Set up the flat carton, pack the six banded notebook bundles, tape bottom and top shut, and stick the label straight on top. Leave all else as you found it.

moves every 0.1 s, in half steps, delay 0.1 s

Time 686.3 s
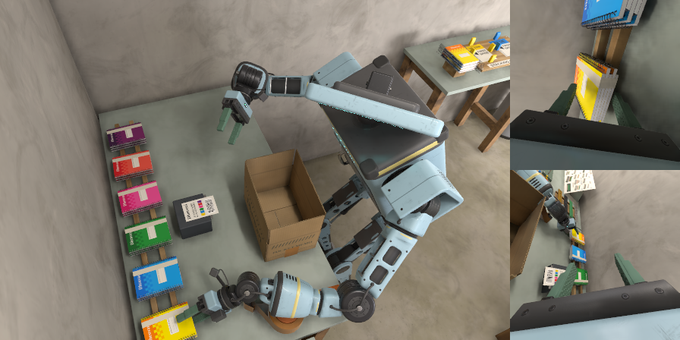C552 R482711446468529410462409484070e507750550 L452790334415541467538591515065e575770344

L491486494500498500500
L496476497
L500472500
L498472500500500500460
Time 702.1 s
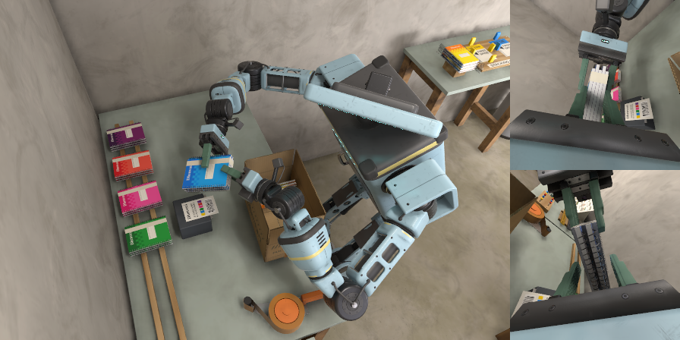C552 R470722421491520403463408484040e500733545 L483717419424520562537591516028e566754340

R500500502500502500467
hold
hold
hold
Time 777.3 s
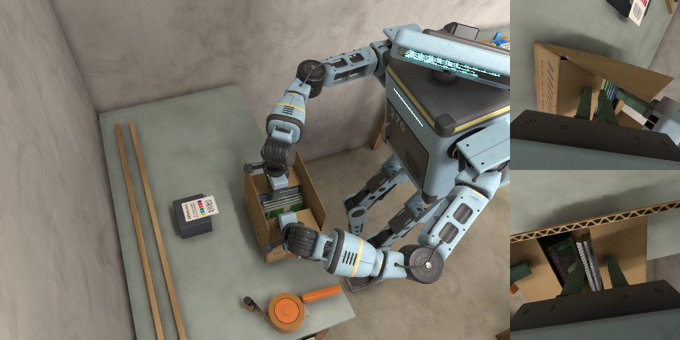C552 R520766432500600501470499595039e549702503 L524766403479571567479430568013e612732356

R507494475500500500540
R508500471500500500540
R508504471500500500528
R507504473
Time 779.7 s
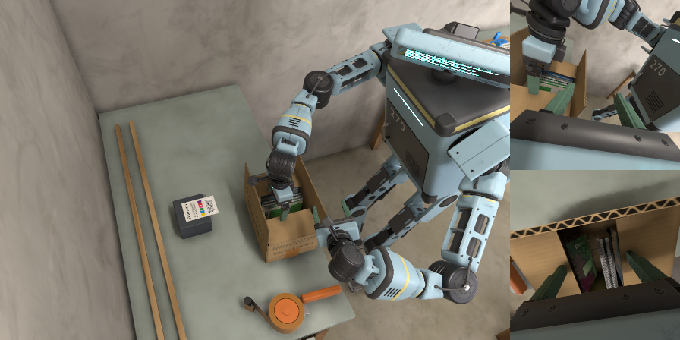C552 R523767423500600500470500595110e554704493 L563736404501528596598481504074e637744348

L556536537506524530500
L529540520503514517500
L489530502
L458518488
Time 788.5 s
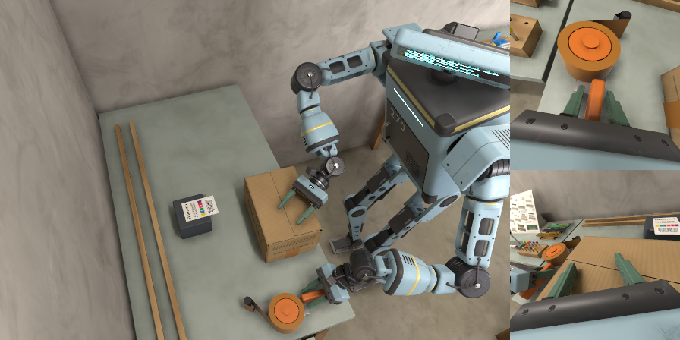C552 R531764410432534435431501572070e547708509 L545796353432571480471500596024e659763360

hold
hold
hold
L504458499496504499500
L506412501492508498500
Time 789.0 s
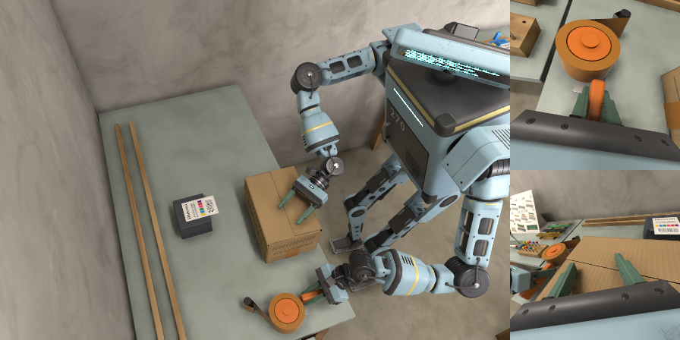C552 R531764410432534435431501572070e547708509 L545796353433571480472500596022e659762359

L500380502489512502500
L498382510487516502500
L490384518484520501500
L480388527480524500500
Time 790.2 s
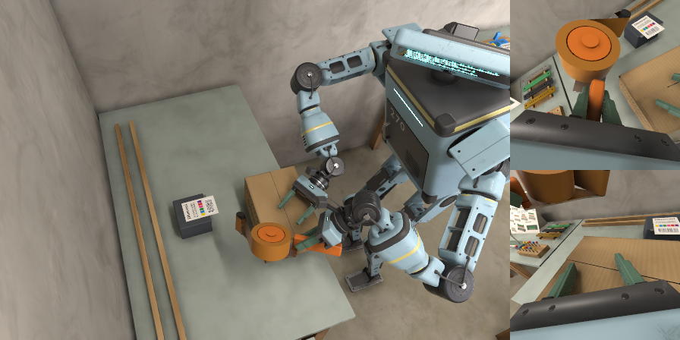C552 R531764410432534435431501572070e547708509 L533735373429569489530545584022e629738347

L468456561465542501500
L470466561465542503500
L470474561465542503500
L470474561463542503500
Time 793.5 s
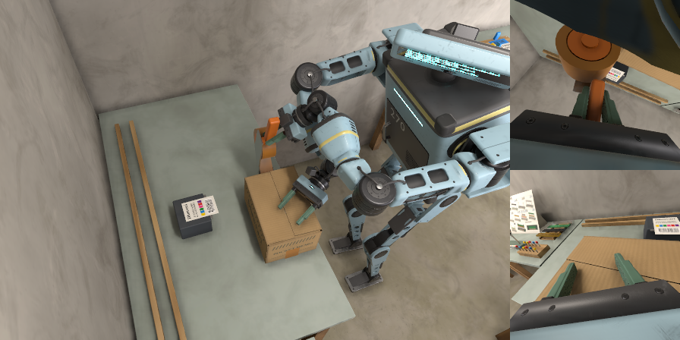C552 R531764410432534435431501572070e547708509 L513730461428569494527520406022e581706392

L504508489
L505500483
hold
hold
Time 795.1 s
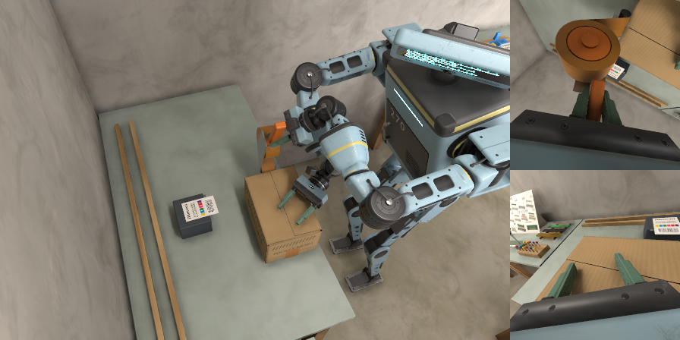C552 R531764410432534435431501572070e547708509 L516722451424565504526536410022e586707380

L506496479510500502500
L506498479510500502500
L505498476509500504500
L505500474509500504500
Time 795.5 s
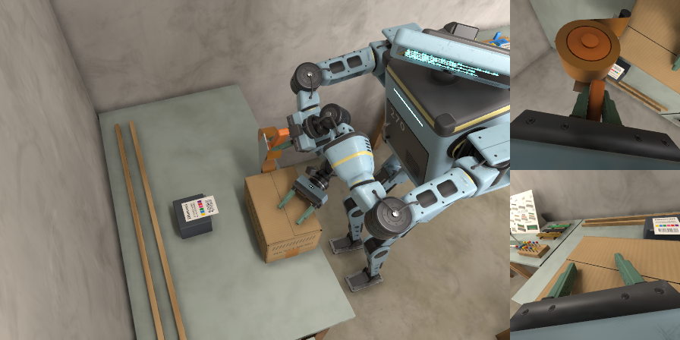C552 R531764410432534435431501572070e547708509 L518721447423563509525543413022e589710374

L507506473508498502500
L507510473506498501500
L508512469504500501500
L511514455502500500500
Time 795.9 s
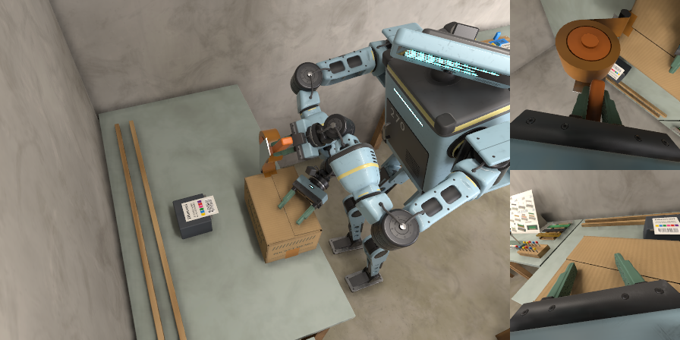C552 R531764410432534435431501572070e547708509 L519722442421559515523552418022e594714367

L516516440500500498500
L519518426498500498500
L521520423500500498500
L522520421500500498500
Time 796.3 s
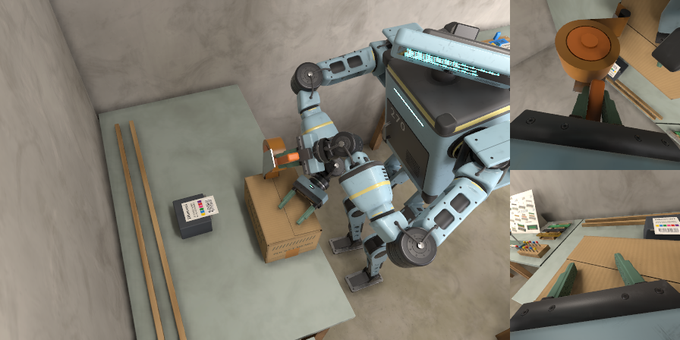C552 R531764410432534435431501572070e547708509 L523723428420557519522558422022e605717355

R501514504505500497480 L521518425498500498500
R528506514 L513516442
R554494527507498495500e497486506 L508514461493500497500
R544488543512492492500e490464529 L505512473
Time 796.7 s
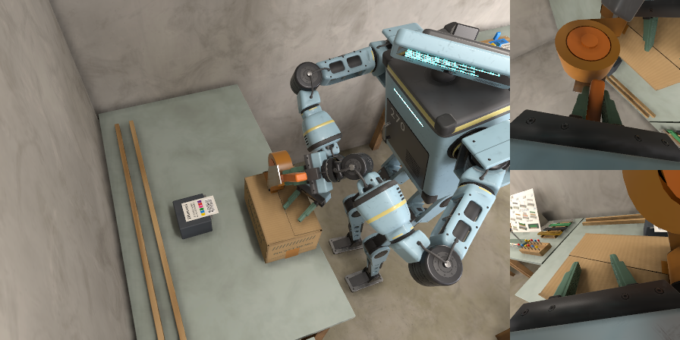C552 R538764413434536434430501571050e546707510 L526724416419555521521561424022e615718347

R517484558514486489500e483448556 L508512471
R500494561517484485500e483448568 L513514454493498497500
R496506552515486487500e488462559 L519514434
R496512530509492494500 L522514421494500497500
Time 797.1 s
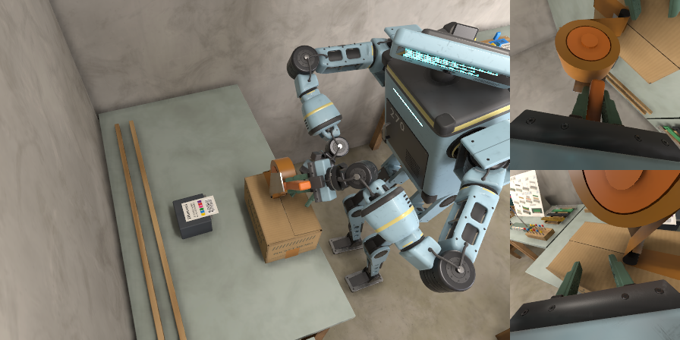C552 R540762425445548432423500563050e543697523 L529724407419555521522561424022e624717341

R498522510 L522514421
R498518500 L521516423494500497500
R498508500 L521516425494500497500
L520518427498500498500
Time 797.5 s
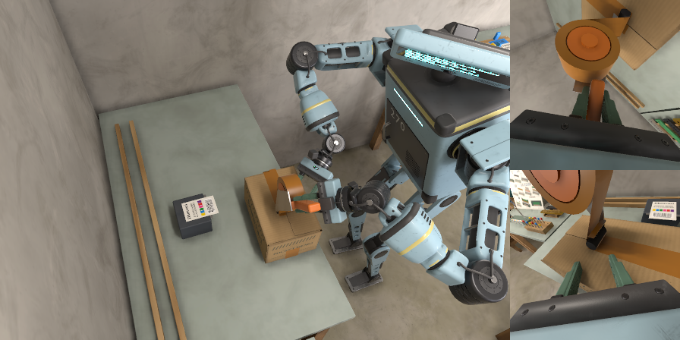C552 R540764426446549432422500562050e543698524 L534724392419554523521563425022e639714335

L518520430500498498500
L518522430500498498500
L518522430500500498500
L520522430500500498500
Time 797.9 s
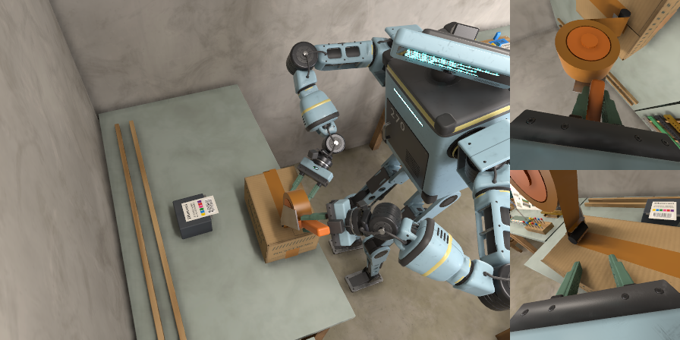C552 R540764426446549432422500563050e543698524 L537725379418551526520568429022e649712332

L519522432500500498500
L515524442502500498500
L513526454506500501500
L510528461506500501500
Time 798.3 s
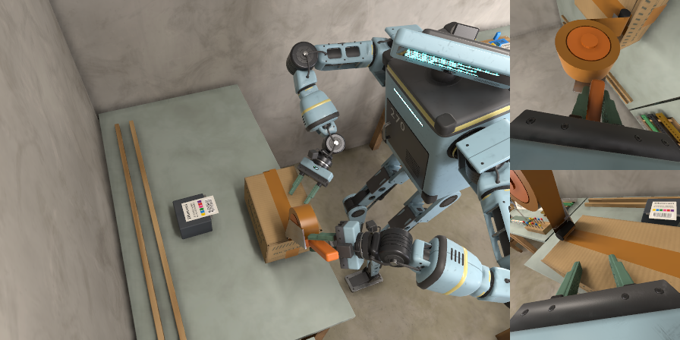C552 R540764426446549432422500563050e543698524 L541727367417547530518574435022e660709331

L509530463506500499500
L508532467506500499500
L508532469506500499500
L507534473504500499500
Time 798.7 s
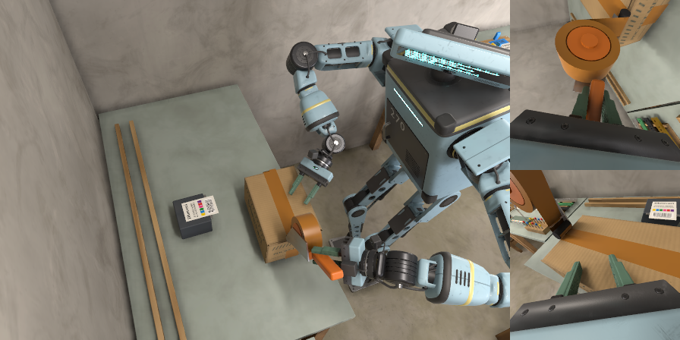C552 R540764426446549432422500563050e543698524 L543731360415540534515581443022e665709331

L506530481510500502500
L503520482515498505500
L505524485515500505500
L503524486515500505500
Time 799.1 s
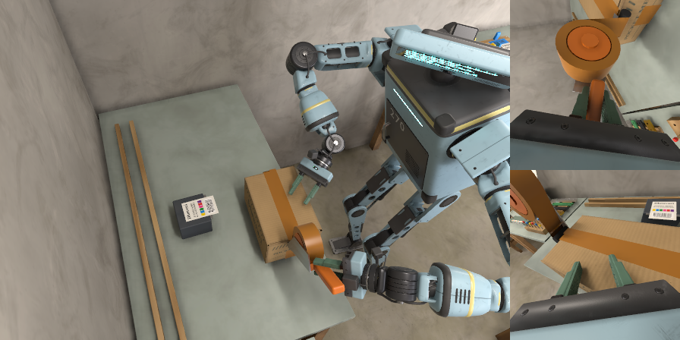C552 R540764426446549432422500563050e543698524 L544738355415536538514585449022e668710331

L502526488516500503500
L499524494514500503500e501532506
L500522498513500505500e504550511
L502524500513500505500e508556514
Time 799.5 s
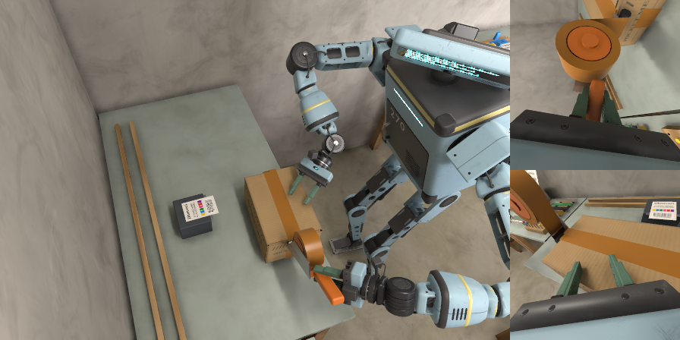C552 R540764426446549432422500563050e543698524 L545743353414531541512589457022e669717332

L502522502514500503500e503556515
L499512506512500502500
L497502507
hold
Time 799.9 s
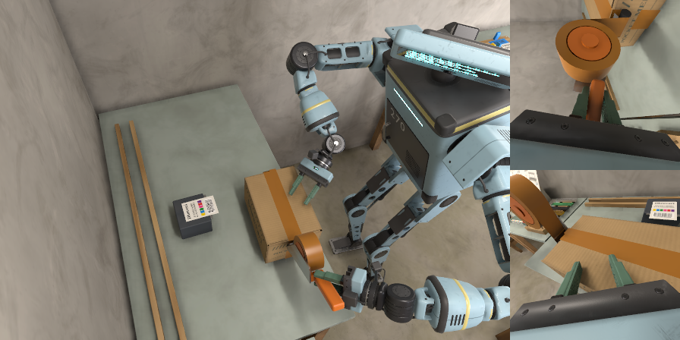C552 R540764426446549432422500562050e543698524 L545747352413529541511591461022e669723334

hold
L497506507
L497516507509500504500e497538514
L497520507e499548518
L498522508510502502500e499550518
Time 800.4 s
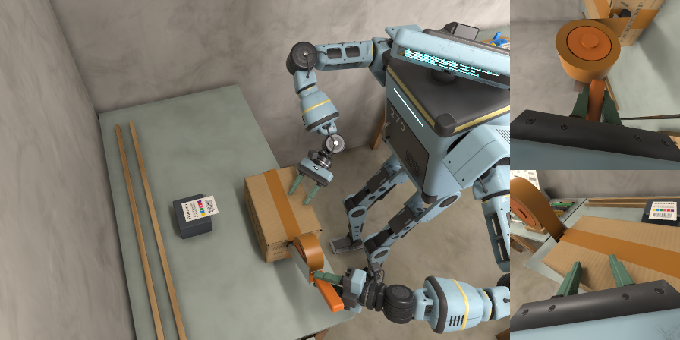C552 R540764426446549432422500563050e543698524 L545749352413528541511592461022e670728336

L498522508510502502500e496550520
L496516511508502502500e495540517
L490486529489502496500e490494498
L484458550469502490500e482446476
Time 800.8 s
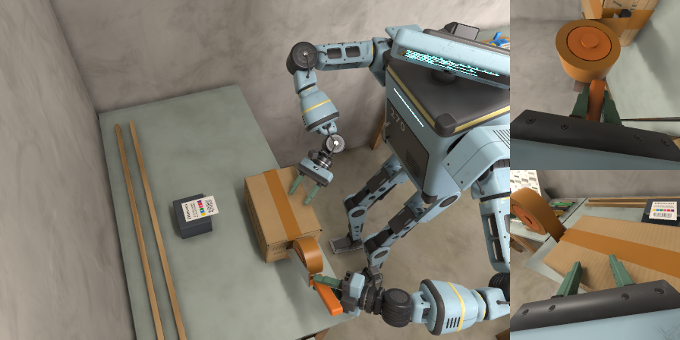C552 R540764426446549432422500563050e543698524 L545753352413528541512591461022e669731337

L483440558463504491500
L483446556467504490500
L483454556469502490500
L483462558469502492500
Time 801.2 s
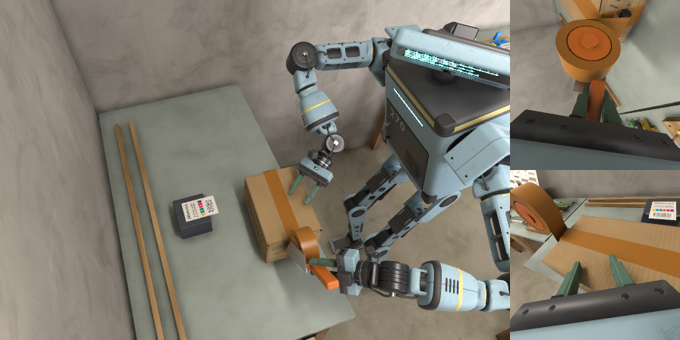C552 R540764427446549432422500563050e543698524 L542743362417548529520573434022e662721333

L483466558469502492500
L483466558469502492500
L485472544480502496500
hold
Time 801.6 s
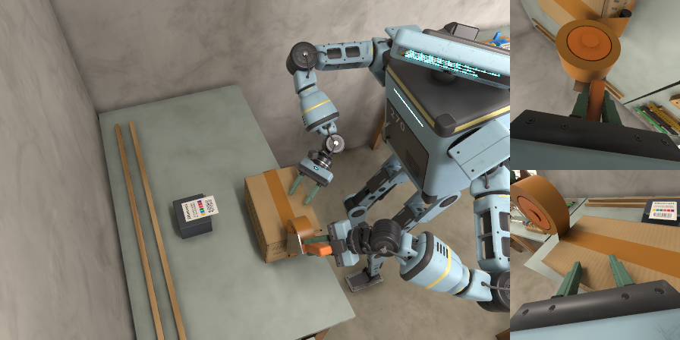C552 R540764426446549432422500563050e543698524 L540738371421560514525552418022e652724335

hold
L510496467519504506500
L524490429531504508500
L533482405538500512500
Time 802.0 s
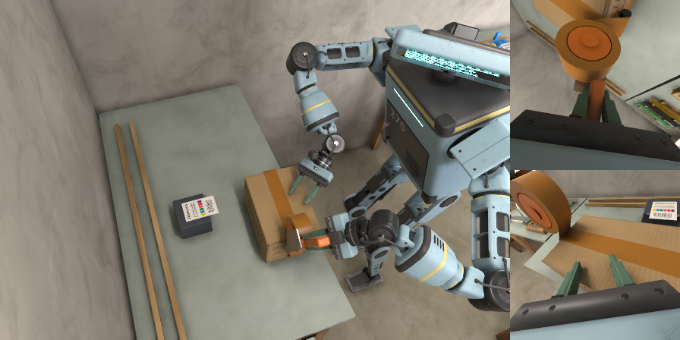C552 R540764426446549432422500563050e543698524 L540736369421559517523555419022e657721333

R502502502506500499540 L531478402540498512500e577466493
R499480514528498501540 L526472411544496513500e555496503
R494456531552496506540 L520470420550494514500e537520507
R479452555562494504535 L515472436551488512500e527526509
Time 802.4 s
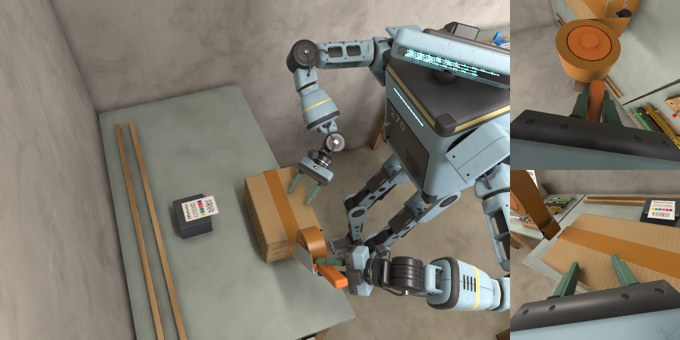C552 R540762429446557438421491561072e545685521 L546731350417544533518579441022e670718333

R461466576564490498500 L509474453549478508500e519514506
R447472581554486492500 L496478481543470500500e517482497
R447478581545484486500 L487488506538466491500e510452490
R454478568536484485500e530438526 L485490515531468490500e506438489
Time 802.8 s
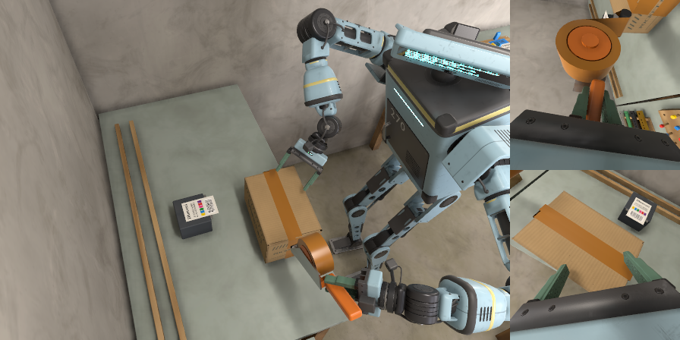C552 R533755442450577461417471548100e551664522 L547727341410530532521593470022e673718333

R463478556527486485500 L489490514524474492500e497456493
R470486549521486486500 L491494515522478492500e494480497
R471486545517484487500e490510549 L491496517522478492500
R470486549515482485500e475540577 L489494516524476492500
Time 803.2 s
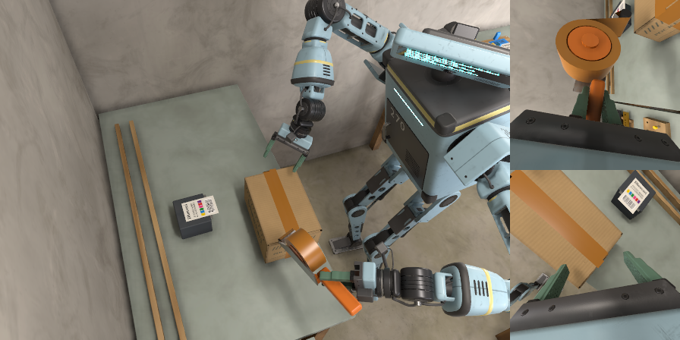C552 R524750456464590474409472530100e555655532 L545726344407534516533594496022e672709331

R467486555514482482500e472554578 L488494518526474493500
R465490556512478480500e473564576 L486492518526470491500
R463504556507468473500e472592578 L487492516531466490500
R465528552502462470500e474602560 L486494518535460488500
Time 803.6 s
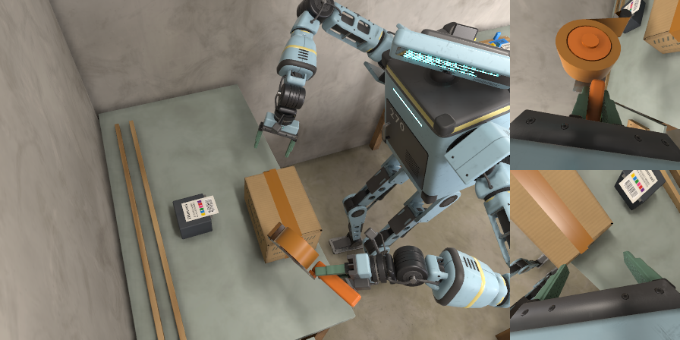C552 R517747467481596479402484513100e549670549 L542725347408539502539590520022e666716332

R480566527491464474500e478594528 L484494521535458488500
R497592495481468480500e482588507 L483496523535458487500
R506598481474472487500e487590506 L486496520537460487500
R506596479469474492500e494592511 L488496522535460488500
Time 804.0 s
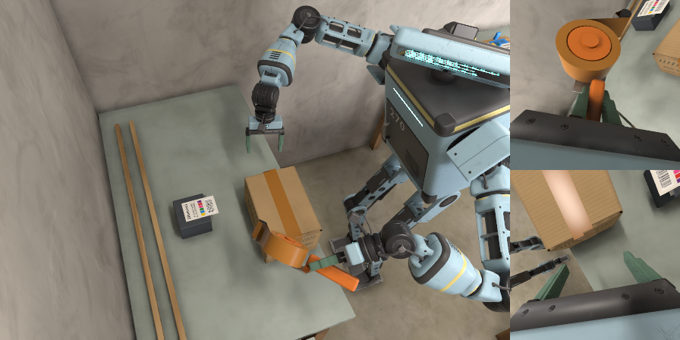C552 R513762471506595469401502488100e545690553 L539724351415551485537576554022e651726336

R506598479466476495500e500598512 L487498524535460488500
R507586475469482500500e504588503 L487494526535460488500
R512562462482490500500e500558482 L487496524533458488500
R514532448e495526462 L487498524532458492500
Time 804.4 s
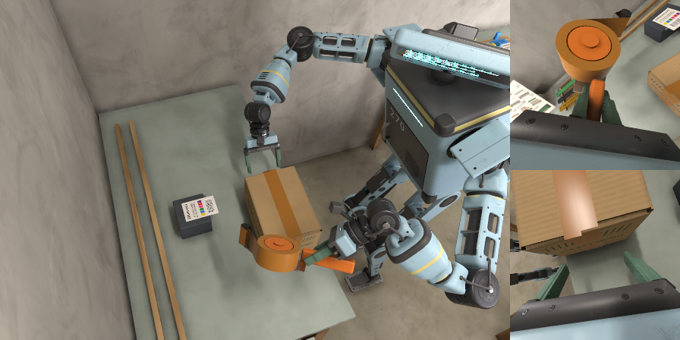C552 R514782466515585450404501473100e545708552 L536724356428565476523555581022e632730342

R515512452 L487508526529456498500
R513504464 L484512528524452503500
R511502463 L484520529517450509500
R513498456 L482524527509450514500
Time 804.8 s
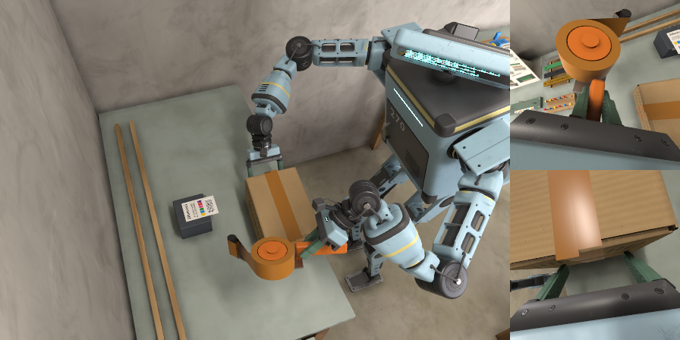C552 R517784457515585450404500472100e544709547 L534726360439573468497538592022e622732348

R517496444 L483530523507448516500
R520498439e497496455 L485530524507448516500
R521498437e498496449 L485530526507448516500
R518498438e499500451 L485528526507450518500
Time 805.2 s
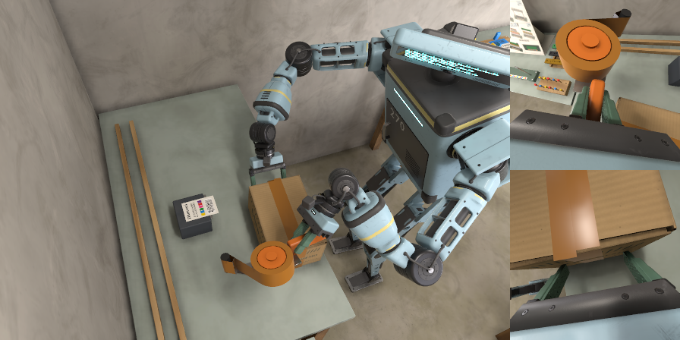C552 R520784446515585450404500472100e543709536 L530733366451570449453528584022e609738362

R519498443e501502455 L487524526505456515500e469486522
R518500449e502502458 L489524524506462513500e472438484
R517496446e505500456 L488518520506460513500e470404476
R519498443e506504450 L490528520508454514500e462404495
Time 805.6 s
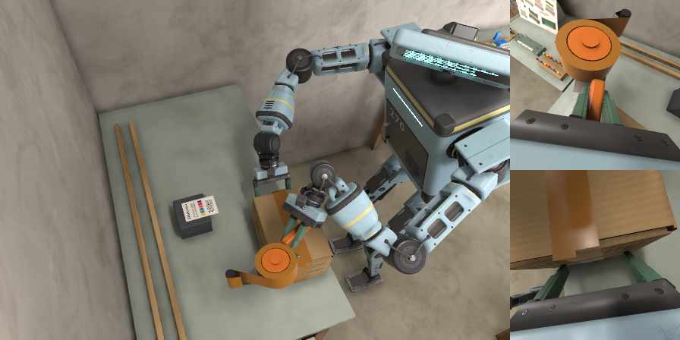C552 R523784435515585450404500472100e544710527 L526739372464569438425518564022e602728363

R514498458e505504466 L488530522507448516500e456418518
R503500494e500500498 L487530526507446516500e452438535
R491490525 L488528530505448517500e454454548
R488470538 L488528532505448517500e456468557
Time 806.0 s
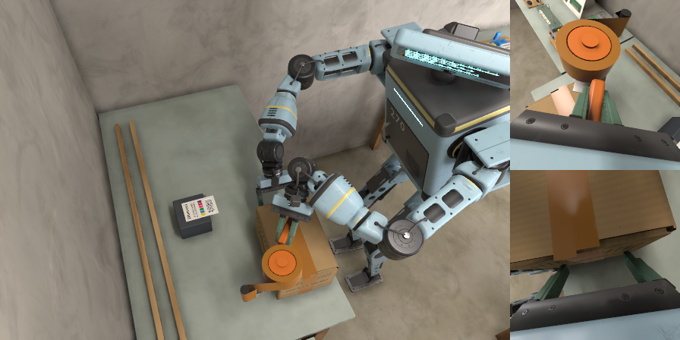C552 R525784429515585450404500472100e544710523 L524745376481571432407508536022e595716367

R488450538 L491522525504460513500e466480548
R491440537 L496510511501482506500
R493428537509494508460 L500500502
R493416546526484521460e500408510 L502496500496500499500
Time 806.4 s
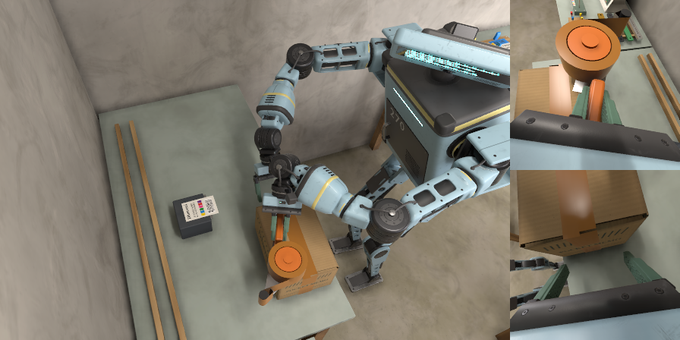C552 R523775437515585449404500472100e543704532 L522750381494572431400500508022e589711375

R492410553538482536460e508380500
R490410559539486550460e520370504
R488418563531496559462e530374512
R485422568520502565500e539380522 L500496500496500499500
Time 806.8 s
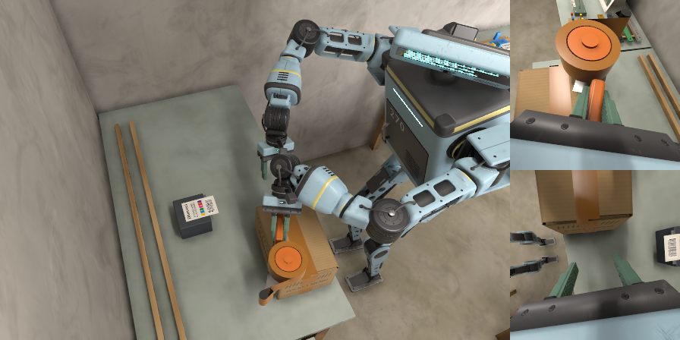C552 R521754449490596474411480460050e546674535 L522750381494572431400500508022e589711375

R489446555510504551500e531416518
R495474526503502525500e517462505
L500498500
R498502500
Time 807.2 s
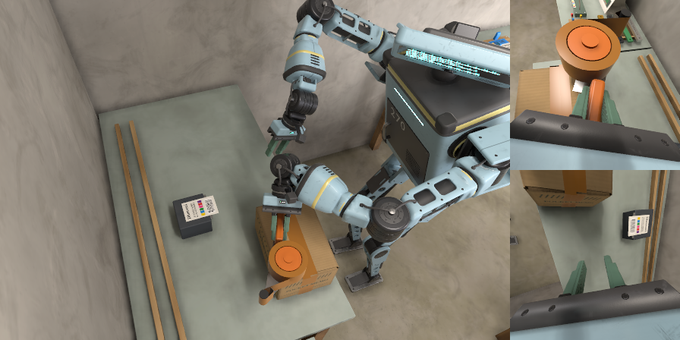C552 R519745458462590480419457460034e551663538 L522750381494571430400500508022e589712376

R500498500
hold
hold
R502502500502500500500 L502496502
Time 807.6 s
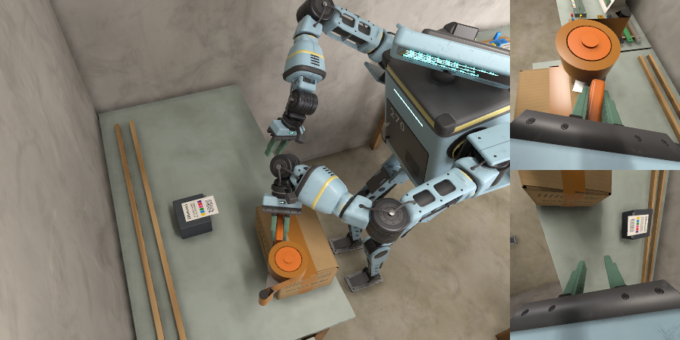C552 R519745458462590480419457460034e551663538 L522750381494571430400500508022e589712376

hold
L502496500
hold
hold
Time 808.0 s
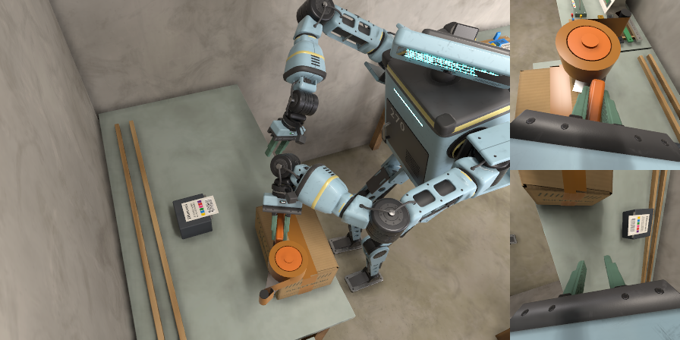C552 R519745458462591481419458459034e551663537 L522750381494571430400500508022e589712375

hold
B502499495
B505497486
B509494475
B512492466
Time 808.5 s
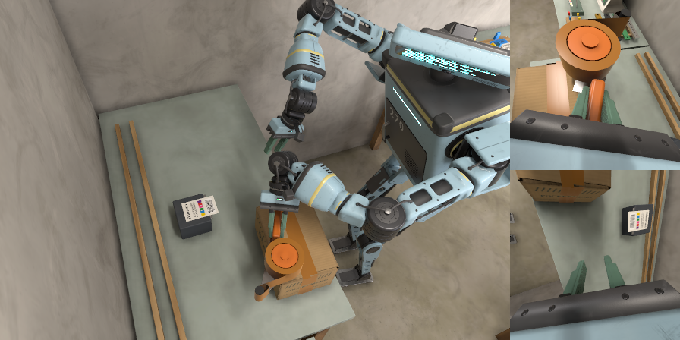C552 R517745464461591483418458462034e551663542 L517750387492572431401500512022e582712379

B515490457
B518487448
B520485440
B522484434
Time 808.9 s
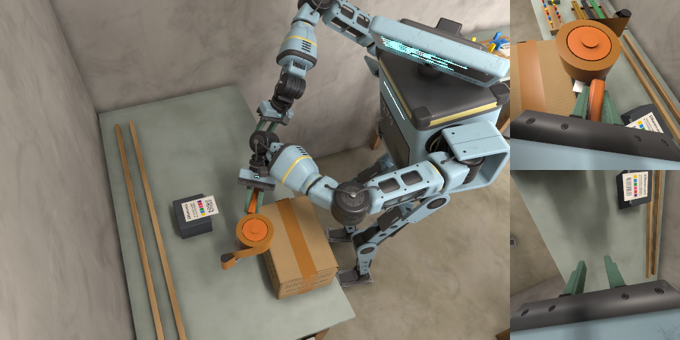C552 R508745488459591489413458475034e554663560 L496750412481572433404500527022e560712394

B524482428
B526481424
B527481422
B527480419
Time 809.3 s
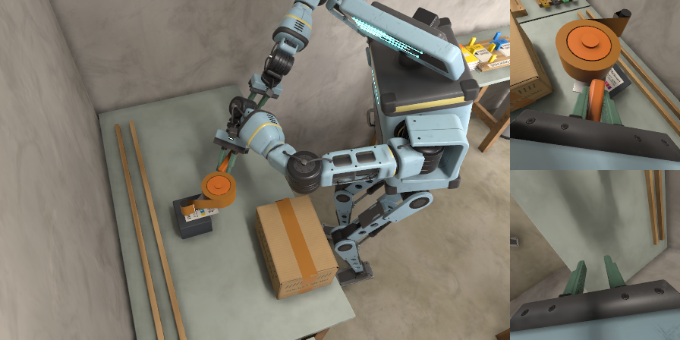C552 R501745526458591498410458495034e562663585 L473750454467572438412500548022e531712422

B527479418
B527480420
B527480422
B525481426
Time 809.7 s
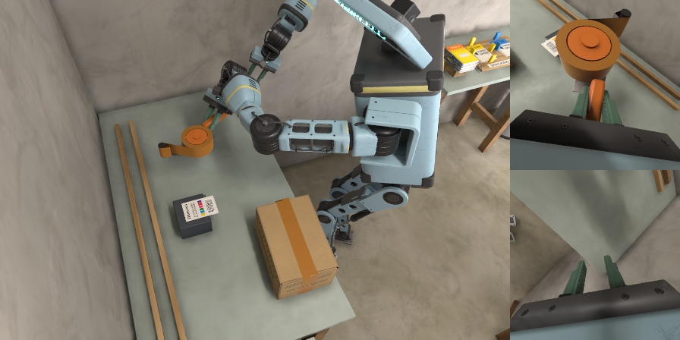C552 R504745567458591508411458517034e577663610 L459750504453571448426500567022e508712458

B523483430
B521485436
R502498498 B519486443
L500496498498500502500 B517488451
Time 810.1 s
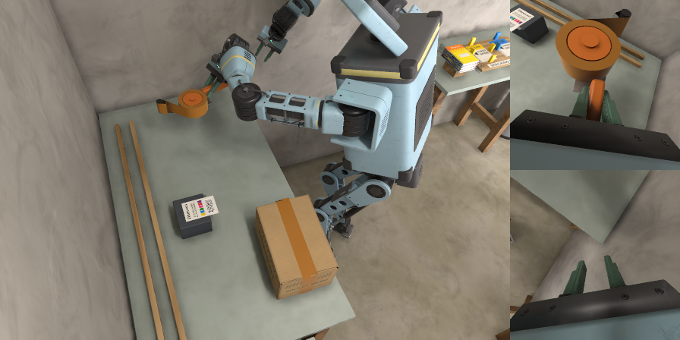C552 R514745599461591516416458534034e594663627 L457750546444571458441500581022e497712492

B514490460
B511493469
B508495478
B504498489
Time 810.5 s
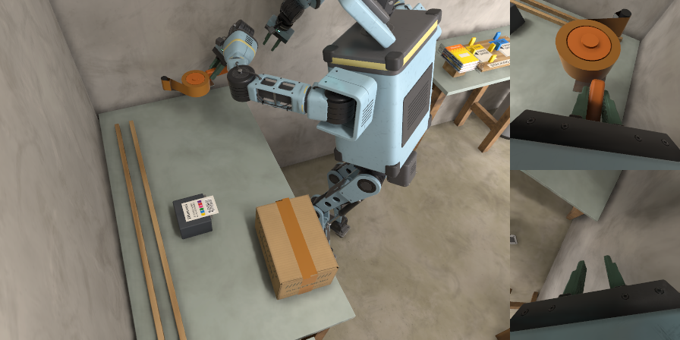C552 R521745614463591520420458542034e604663634 L460750567440571464449501586022e493711510

hold
hold
L499538496e500504498 B500500500
L497582495e503522496
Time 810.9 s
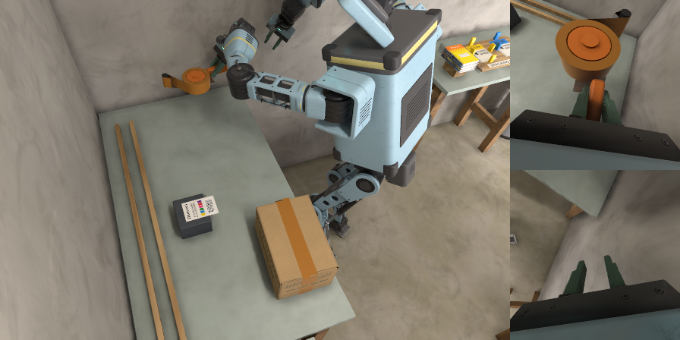C552 R521745614463591520420458543034e604663634 L459753567440571465450500586022e493712510

L493602493e509542498
L493598495500500500500e512546500
L493596493e516546503
L496596491e517546505
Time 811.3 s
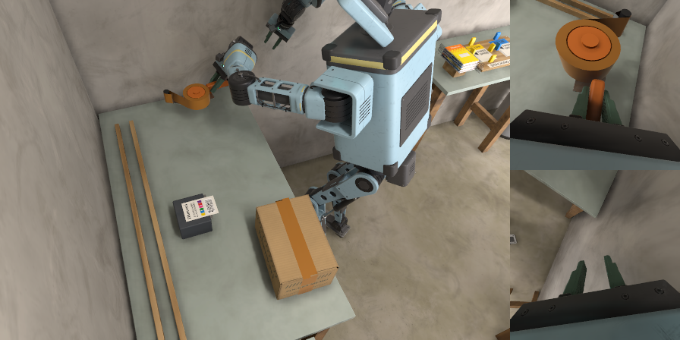C552 R521745615463591520420458543034e604663634 L458772567440572465449500586022e494719510

L495590493e521544508
L497582495e522540510
L499560496e518528510
L500534498500498502500
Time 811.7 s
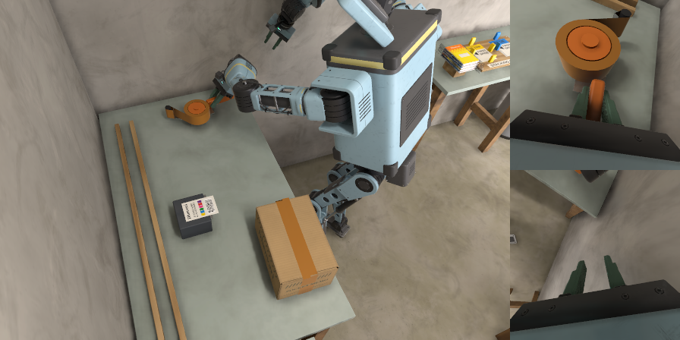C552 R521745615463591520420458543034e604663634 L457793565441572465449500586022e499730512

L500518500
L500518500498500502500
L500510500
hold
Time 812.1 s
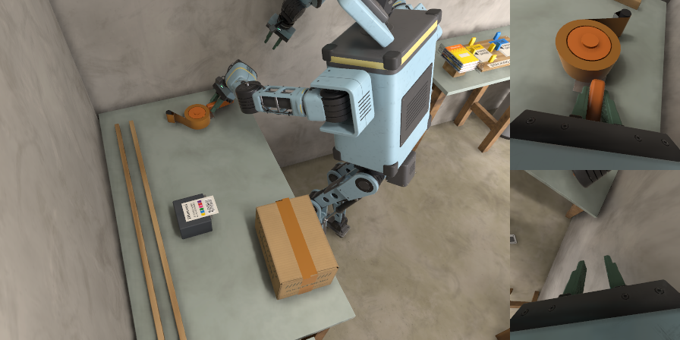C552 R521745615463591520420458543034e604663634 L456797565440572464449500586022e501732513

hold
L502502498500500498528
hold
hold
